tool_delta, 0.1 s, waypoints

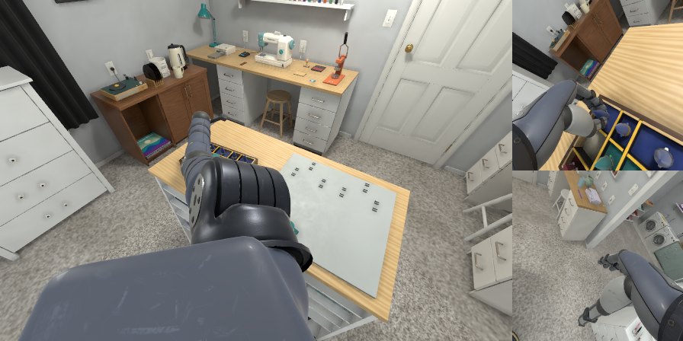R 459 248 -108, 0 100 0, 98 0 19, 96, tips 15 -12 123, 21 106 124, 4 106 125, -13 107 122, -28 104 102. L -256 628 794, -2 100 3, 49 3 -87, 8, tips 16 -35 124, 25 -58 126, 7 -58 125, -10 -43 56, -22 -42 51. Base. Head 79 46. Camera 1541, 0 72 69, 100 0 0

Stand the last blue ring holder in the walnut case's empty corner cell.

R500500499 L500500507499500500492t501488496i498507498m500505498r500500500l501502502 B500500500 E496502
